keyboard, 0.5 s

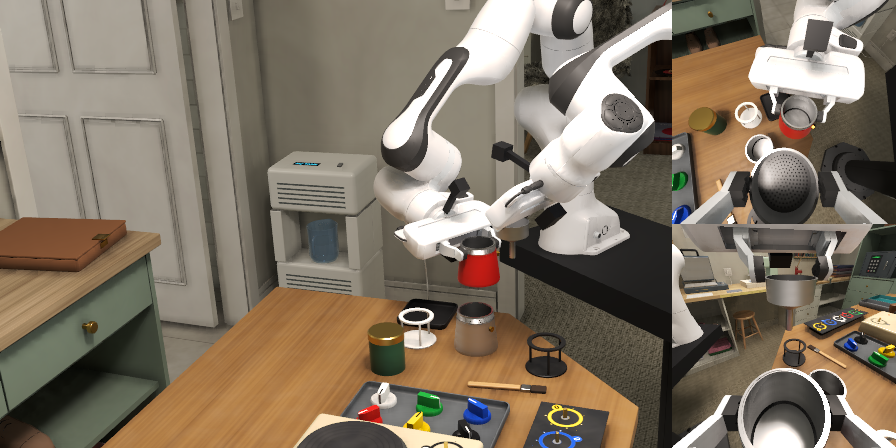R 207 644 1536, 53 21 -82, -84 0 -54, 65. L 257 555 1446, -48 73 50, 72 0 69, 56. Camera 789, -3 35 94, 100 7 0

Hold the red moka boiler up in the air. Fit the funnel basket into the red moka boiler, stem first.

R> x10 L> a38 r4 w67 e4 x10
